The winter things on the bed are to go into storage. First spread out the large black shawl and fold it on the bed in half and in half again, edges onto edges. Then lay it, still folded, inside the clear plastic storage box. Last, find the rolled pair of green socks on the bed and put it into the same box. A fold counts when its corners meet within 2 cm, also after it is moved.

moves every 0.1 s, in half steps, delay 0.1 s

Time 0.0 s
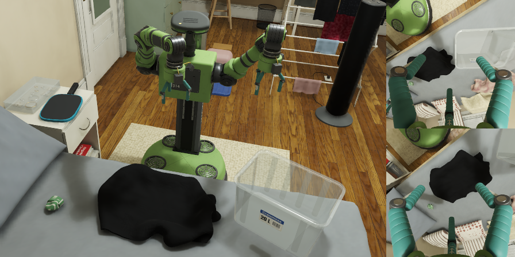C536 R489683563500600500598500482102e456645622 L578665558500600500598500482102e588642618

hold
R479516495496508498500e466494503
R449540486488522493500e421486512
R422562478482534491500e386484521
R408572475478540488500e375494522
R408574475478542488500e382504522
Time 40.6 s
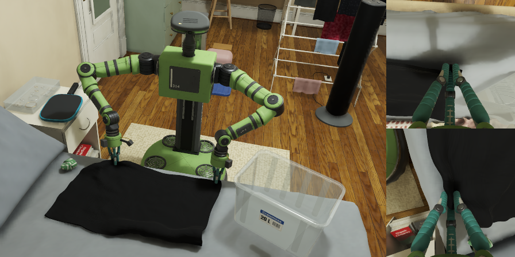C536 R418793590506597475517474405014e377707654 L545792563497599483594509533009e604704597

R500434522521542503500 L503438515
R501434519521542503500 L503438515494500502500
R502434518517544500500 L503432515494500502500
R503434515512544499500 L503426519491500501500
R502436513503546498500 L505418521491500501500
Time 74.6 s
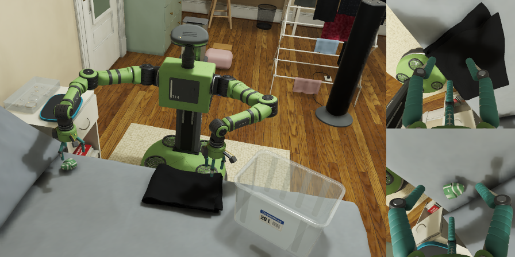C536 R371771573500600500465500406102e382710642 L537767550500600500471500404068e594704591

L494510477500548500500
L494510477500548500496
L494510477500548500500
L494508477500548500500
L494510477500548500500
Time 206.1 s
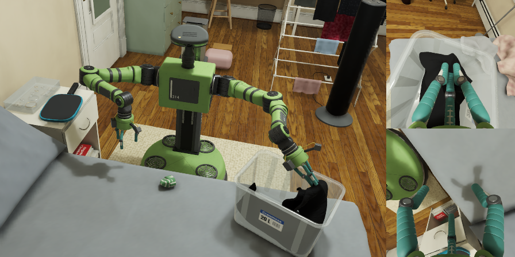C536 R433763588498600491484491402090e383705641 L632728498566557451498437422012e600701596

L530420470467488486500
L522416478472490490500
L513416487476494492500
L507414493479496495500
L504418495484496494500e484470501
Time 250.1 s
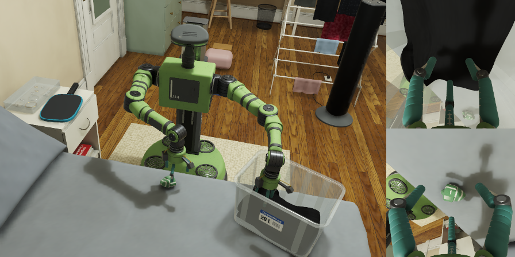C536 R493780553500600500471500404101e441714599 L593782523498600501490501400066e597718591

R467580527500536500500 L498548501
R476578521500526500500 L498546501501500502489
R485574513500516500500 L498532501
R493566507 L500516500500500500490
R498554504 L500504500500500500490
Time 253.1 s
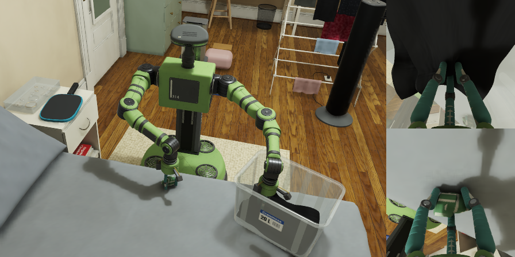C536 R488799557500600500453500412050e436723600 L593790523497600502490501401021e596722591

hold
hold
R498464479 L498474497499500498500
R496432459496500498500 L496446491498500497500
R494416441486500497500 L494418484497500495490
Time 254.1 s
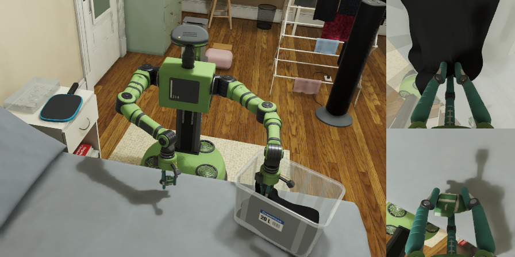C536 R486784542505597476453481414050e432716600 L593766517506600495490496401019e594710590

R493492440452500489500e463496510 L525396466485500478500
R493492440452500489500e468500510 L530398465484500477500
R494492441452500489500 L537400465482500473500
R494490441453500488500 L541402465481500472500
R494490444453500488500 L544406465481500472500
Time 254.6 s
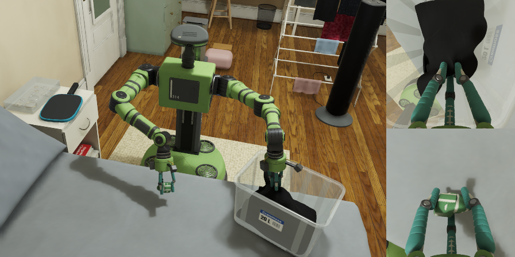C536 R485783529512582444450456425050e425716602 L600745510523596483488486402019e589701588

R494490444454500490500 L545414467482498473500
R494492444454500490500 L537430473485500478500
R493496442457500490500 L527448479489500483500
R493510447464500493500 L517472489493500490500
R494526451472500495500
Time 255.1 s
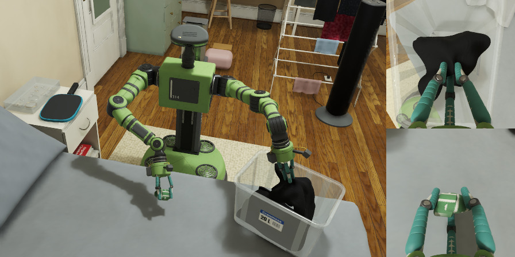C536 R483782517517560422446439442050e422725604 L607731504536590474485478404019e584696587

R495542457
R494550463
R495546472497500499490 L500498500
R495536479500500500511
R499520488
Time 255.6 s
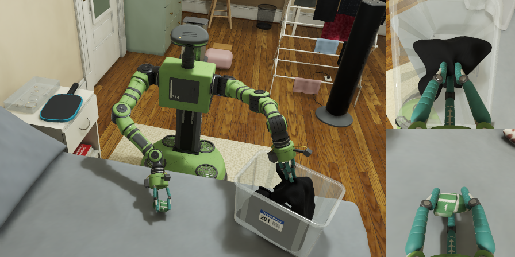C536 R482791509518554418445436446050e427735604 L607730504537589474485478404019e584696587

hold
hold
R500504500500500500524
L499502498499500498500
hold
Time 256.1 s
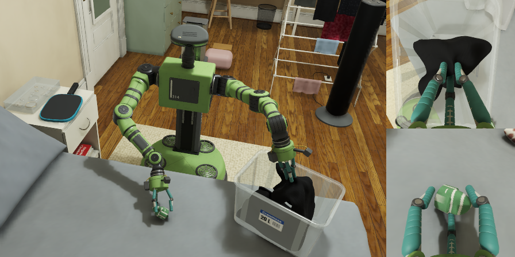C536 R482791508518554417446435446083e429735604 L607730504537589474485478404019e584696587

L500500500
R497498507
R491470533e461474507
R481438561503500501500e433448511
R465420584507500503500
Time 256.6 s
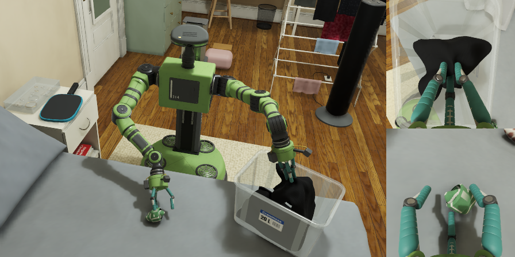C536 R481788513518554418446436446084e423732605 L607730504537589473485477404019e584696587

R450424591512502504500
R429440591521502505500
R413452590529502507503
R401462589533502509503e419418555
R397466591536502510500e425420560
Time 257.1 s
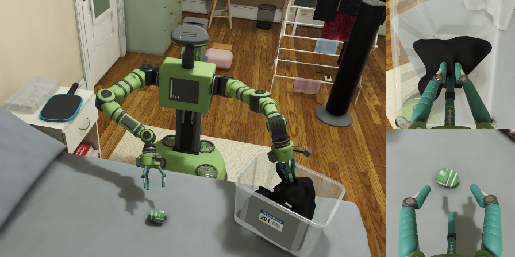C536 R466775532514566426447442438088e404717614 L607730504537589473485477404019e584696587

R394468590536504510500e431426566
R394468590537504509500
R394468590538504510500
R396468592538502510500
R396468592538502510500
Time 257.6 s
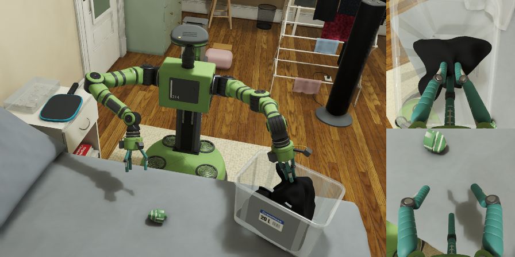C536 R444768551507584446449456426088e390704629 L607730504537589473485477404019e584696587

R394468593537502509500
R396466592537504509500
R396466592536504510503e465484574
R399468587536502510500e473486567
R406470583533502509500
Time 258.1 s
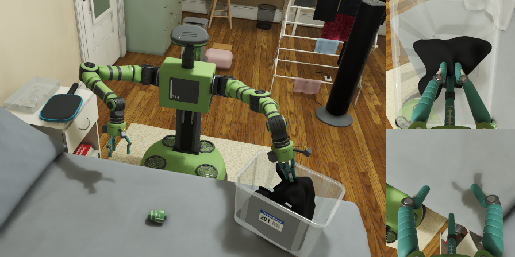C536 R422762571501595469449473418088e382700645 L607730504537589473485477404019e584696587

R422476567529502507500
R444480550521502505500
R467488527
R486494512507500503500
R495498503
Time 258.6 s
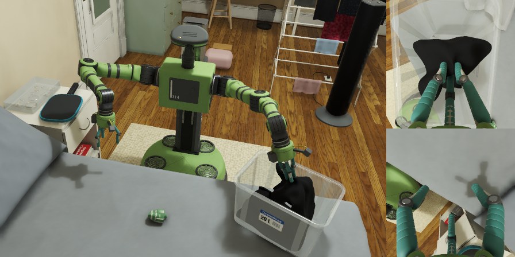C536 R411758581497598482450483415091e379701652 L607730504537589473485477404019e584696587

hold
hold
hold
hold
L497454502491498494500
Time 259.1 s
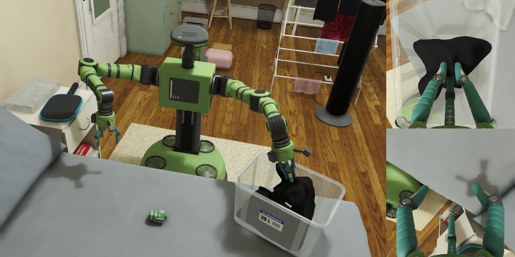C536 R411758581497599483450484415091e379700652 L607730504537589473485477404019e584696587

L495408503483498485500e517456522
L492368506477498480500e516440530
L491358508475498478500
L490360507475498478500
L492362506474498479500
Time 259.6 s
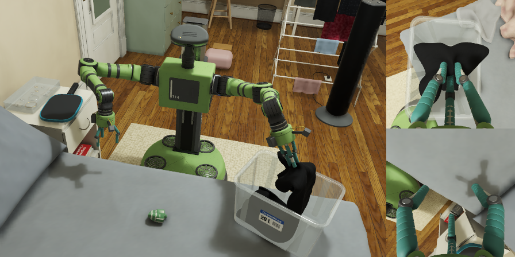C536 R411758581497599483450484415091e379700652 L606706505548579461483465408018e587686592

L488360508472498480500
L487360509471498481500
L482360512467500484500
L478362515464502486500e503452534
L478362517459506489500e512454540
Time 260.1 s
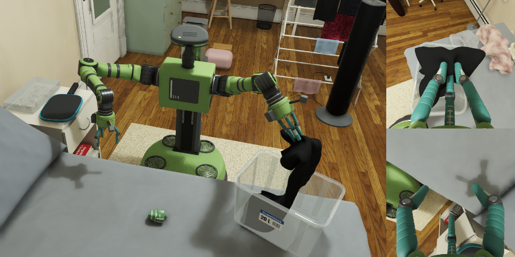C536 R411758581497599483450484415091e379700652 L602677507557562446478448417018e585676598

L476362518458506492500e510460539
L475364520457506493500e506464534
L473364518457506493500
L472364519457508493500
L471366522456508496500
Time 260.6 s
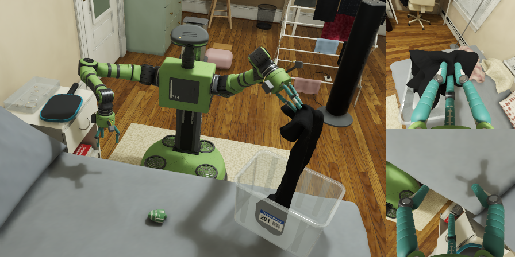C536 R411758581497599483450484415091e379700652 L597648511556540427471427438018e586668605

L470378523458510502500
L464390522460514508500
L462404523462518516500
L461414524465520519500e510484525
L459420525465522523500e512486525
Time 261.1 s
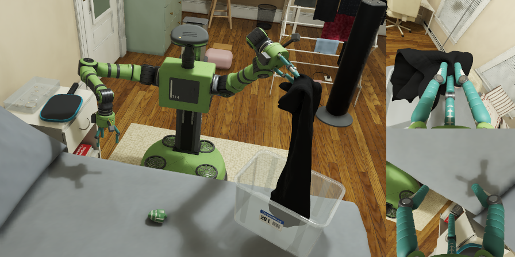C536 R411758581497599483450484415091e379700652 L590625516546521413472411464017e586663609

L459424525465524523500
L456424525466524525490
L456424525466524525500
L456422525465524526492
L457422526465524526492
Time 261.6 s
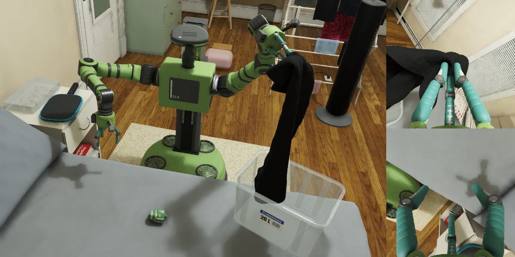C536 R411758581497599483450484415091e379700652 L581609522527505404486401491015e587661613

L460422527465524526493
L460424527466524525500
L459428525469524526500
L458436523472524526500
L458454521481526529500
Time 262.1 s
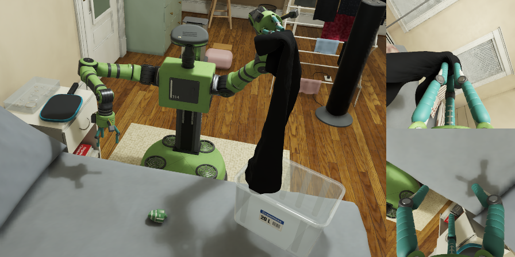C536 R411758581497599483450484415091e379700652 L572593527511486402506401515014e587660614

L457472519490528531500e499496506
L458490516500532532500
L458500516505532533500
L460504515508534533500
L460508512511534534500
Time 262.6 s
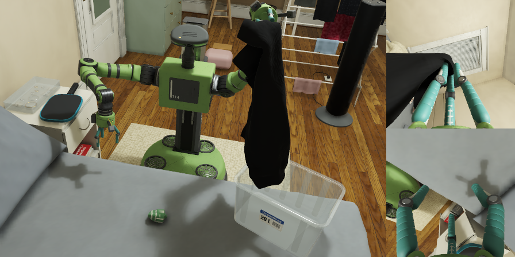C536 R411758581497599483450484415091e379700652 L563590531492485401532406512014e587660614

L460508512511534534500
L458508513511534534500
L460506515510534532500
L458506516510534532500
L460508515511534534500
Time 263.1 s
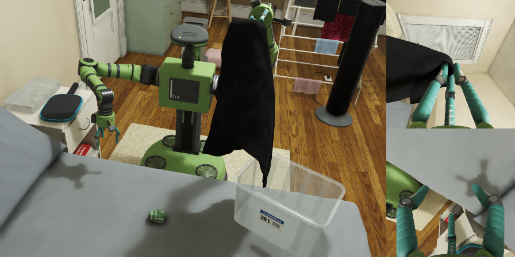C536 R411758581497599483450484415091e379700652 L554592534471488405555417494014e588662613

L460506515511534534500
L460506515511534534500
L460506515511534534500
L460506515510534532500
L464506515508530530500e515518490
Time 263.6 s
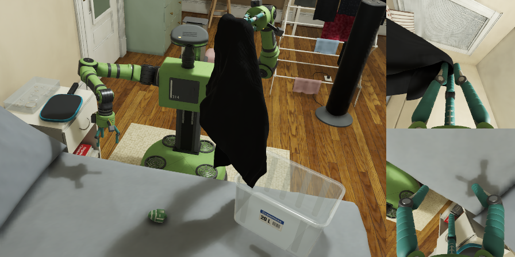C536 R411758581497599483450484415091e379700652 L546593537452487413569434472014e589665610

L472504512507526524500
L480502509505518518500
L487500506502512511500
hold
hold
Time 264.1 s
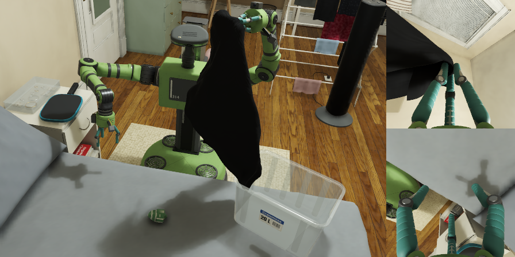C536 R411758581497599483450484415091e379700652 L541594539443483420572443460013e591667609

hold
hold
hold
hold
hold
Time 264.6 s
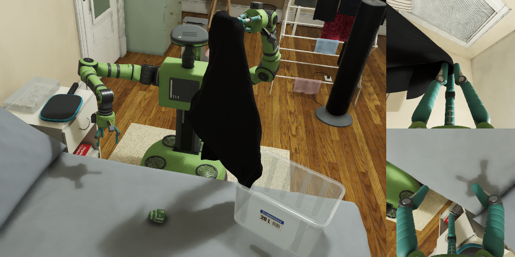C536 R411758581497599483450484415091e379700652 L541594539443483420572443460013e591667608

hold
L500500500
hold
hold
hold
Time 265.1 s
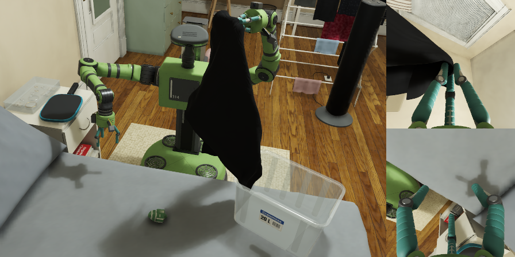C536 R411758581497599483450484415091e379700652 L541594539443483420572443460013e591667608

hold
hold
hold
hold
hold
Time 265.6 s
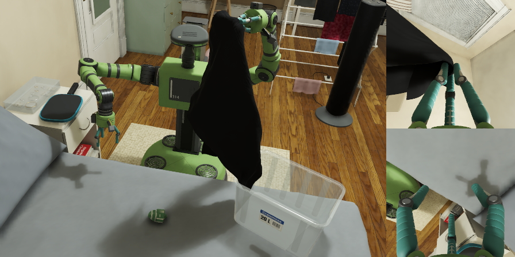C536 R411758581497599483450484415091e379700652 L541594539443483420572443460013e591667608

hold
hold
hold
hold
hold
